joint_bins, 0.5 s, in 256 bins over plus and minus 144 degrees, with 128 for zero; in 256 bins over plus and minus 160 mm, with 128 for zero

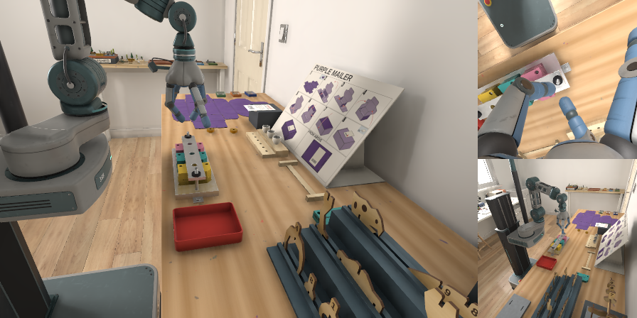R joints -68 70 -7 125 0 61 -24, 397 140 928, 1 0 -100, 93 36 0, 16, tips 0 -17 158, 123 0 139, 0 17 158, -123 0 139. Torso joints 518. Base. Camera 357 -639 1186, 23 86 -46, 97 -23 5

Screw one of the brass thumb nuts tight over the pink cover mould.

128 128 127 127 128 130 128 25 128 128 128 128 128 128 128 128 128 128 128 128 128 128 128 128
